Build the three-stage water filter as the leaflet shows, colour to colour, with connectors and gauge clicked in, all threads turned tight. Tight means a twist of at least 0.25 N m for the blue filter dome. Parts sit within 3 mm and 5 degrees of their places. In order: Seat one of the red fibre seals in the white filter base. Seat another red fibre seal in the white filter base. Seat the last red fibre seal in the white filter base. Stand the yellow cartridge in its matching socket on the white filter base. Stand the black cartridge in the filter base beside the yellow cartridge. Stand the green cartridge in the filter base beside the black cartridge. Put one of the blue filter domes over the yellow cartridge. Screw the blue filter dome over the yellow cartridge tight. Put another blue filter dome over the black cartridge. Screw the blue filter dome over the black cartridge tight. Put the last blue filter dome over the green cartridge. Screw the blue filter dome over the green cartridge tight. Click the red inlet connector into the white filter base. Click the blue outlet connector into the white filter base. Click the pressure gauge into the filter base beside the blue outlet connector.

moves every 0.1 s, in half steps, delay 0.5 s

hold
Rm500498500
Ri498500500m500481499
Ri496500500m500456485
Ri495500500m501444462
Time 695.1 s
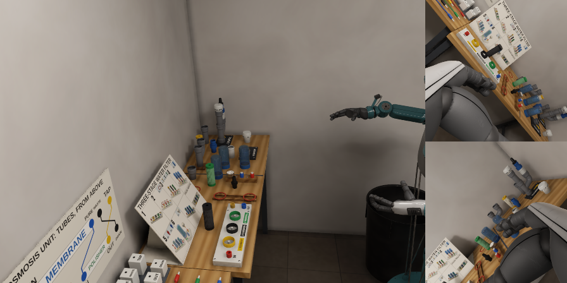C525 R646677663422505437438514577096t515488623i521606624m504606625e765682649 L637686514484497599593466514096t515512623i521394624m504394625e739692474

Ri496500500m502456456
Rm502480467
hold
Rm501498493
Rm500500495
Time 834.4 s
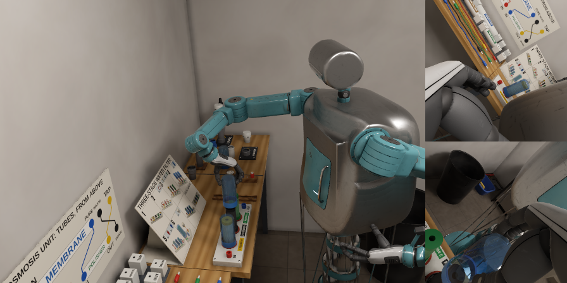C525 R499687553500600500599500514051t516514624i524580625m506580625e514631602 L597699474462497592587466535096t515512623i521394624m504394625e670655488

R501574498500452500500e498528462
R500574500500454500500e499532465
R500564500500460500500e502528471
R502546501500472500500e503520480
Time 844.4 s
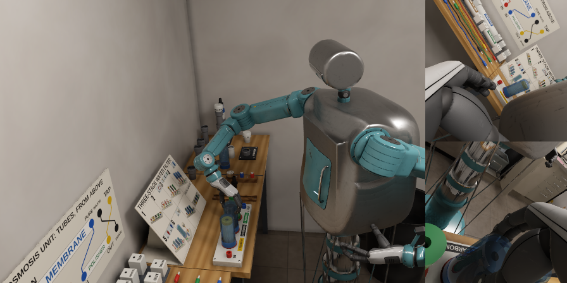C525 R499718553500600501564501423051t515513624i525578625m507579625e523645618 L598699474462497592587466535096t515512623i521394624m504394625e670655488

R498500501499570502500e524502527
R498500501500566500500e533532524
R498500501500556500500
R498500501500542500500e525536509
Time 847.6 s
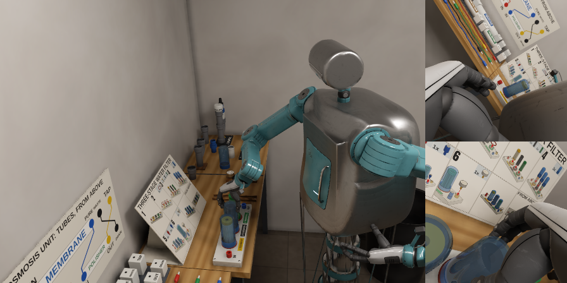C525 R498717553500600500413500550056t516509625i525580625m507581626e532667613 L597699474462497592587466535096t515512623i521394624m504394625e670655488

R502496499499394498500
R500496500499404498500
R498496499498414499500e485438510
R498498499498422499500
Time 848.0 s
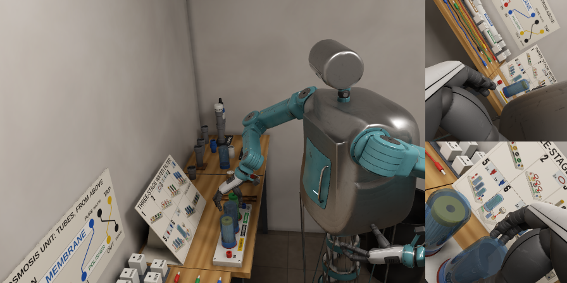C525 R498716553500600501402500478065t515506625i524586626m507586626e536656630 L597699474462497592587466535096t515512623i521394624m504394625e670655488

R498498499498430499500
R498498499498434499500
R498498501500434500500
R500500500500428500500e487526478
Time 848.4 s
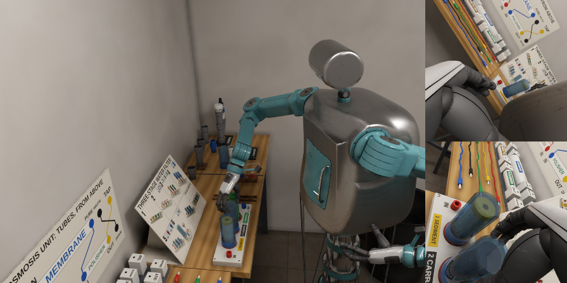C525 R499716553501600501441501420065t515507625i524586626m507586625e536643636 L597699474462497592587466535096t515512623i521394624m504394625e670655488

R501500496500418500500
R502500499501410498500
R501500498500400500500
R502502499500394500500
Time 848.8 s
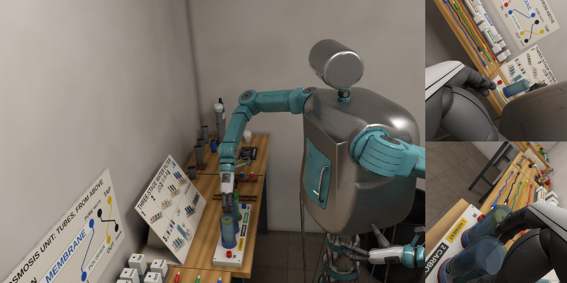C525 R498715553500600501486501401065t515507625i524587626m507586625e531636633 L597699474462497592587466535096t515512623i521394624m504394625e670655488

R502504499500394500500
R500504500500394500500e460502410
R499506502502392501500
R499506502502392501500e470488411
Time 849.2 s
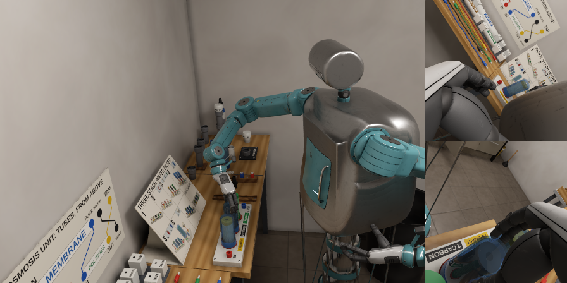C525 R498715553500600501548501412065t515507625i524587626m507586625e525643624 L597699474462497592587466535096t515512623i521394624m504394625e670655488

R500506500502394501500
R498504501501400502500e484484436
R499504502501412502500
R499504502501438502500
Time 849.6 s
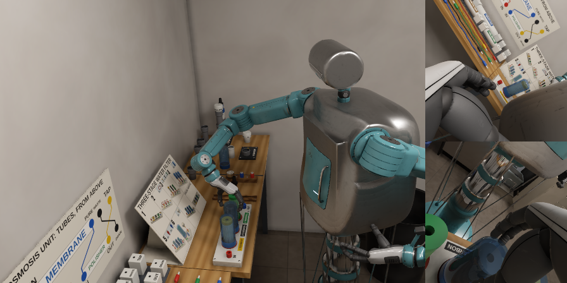C525 R499716553500600500596500471065t515507625i524587626m507586625e517645605 L597699474462497592587466535096t515512623i521394624m504394625e670655488

R500510500502470501500
R500510500
hold
hold
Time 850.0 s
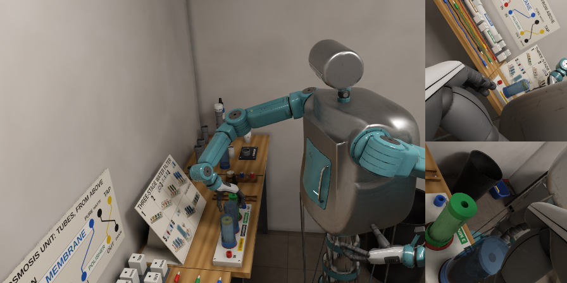C525 R499717553500600500591500542065t515507625i524587626m507586625e514642592 L597699474462497592587466535096t515512623i521394624m504394625e670655488

hold
Rt500505500i500495500m500494500
Rt500510500i500490500m500489500
Rt500511500i500489500m500489500
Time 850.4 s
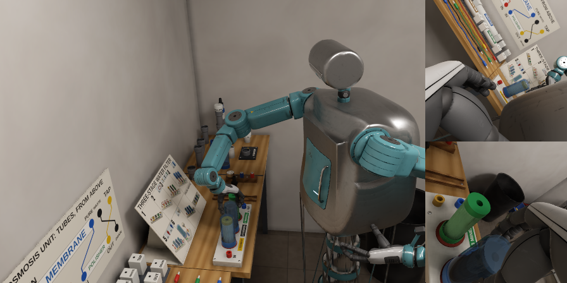C525 R499719553499600501585500553065t515507625i524587626m507586625e514642590 L597699474462497592587466535096t515512623i521394624m504394625e670655488

Rt500499500i500495500m500495500
Rt500503500i500499500m500498499
Rt500513498i499495499m500494498
R498500499t501522497i499491499m500490497
Rt501524496i499490498m499489497
R500500500498518499500t501524496i499488498m499487497
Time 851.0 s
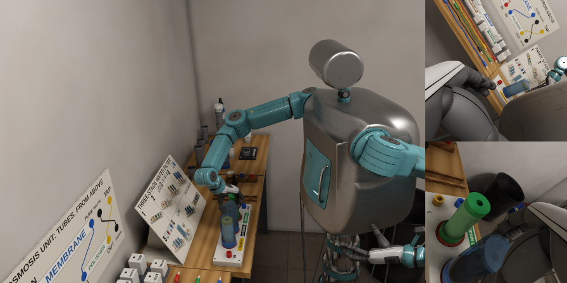C525 R499719553499600501585500553054t515510625i524579626m507579626e514642590 L597699474462497592587466535096t515512623i521394624m504394625e670655488

R500500500498546499500
R500502500498574499500e505506535
R501502498498594499500m500487497
R499500498500604500500
R498502499500608500500e523506581
R498502499500608500500
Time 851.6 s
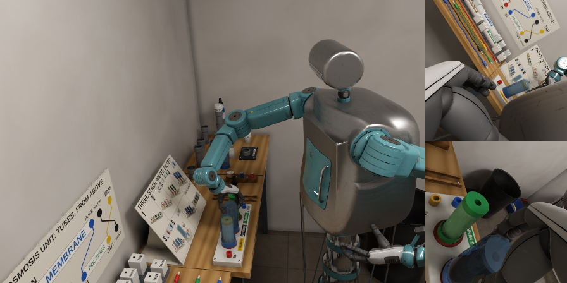C525 R499719553500600500589500545051t515513624i524579625m506579625e514643590 L597699474462497592587466535096t515512623i521394624m504394625e670655488

R498502499498608499500
R498502499498608501500e540494590
R496502501499608502500
R496502501500600500500
